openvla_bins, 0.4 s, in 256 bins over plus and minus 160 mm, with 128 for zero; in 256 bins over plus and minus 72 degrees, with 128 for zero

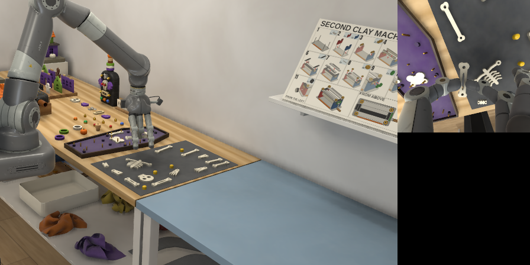R -246 14 1998, -7 94 34, 36 34 -87, 7, tips 0 -17 158, 30 110 167, 0 13 161, -30 110 167. Base. Camera 786, 7 -94 -34

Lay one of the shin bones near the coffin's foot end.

44 120 137 129 112 122 0 128 128 128 128 128 128 128 128 128 128 128 128 128 128 128
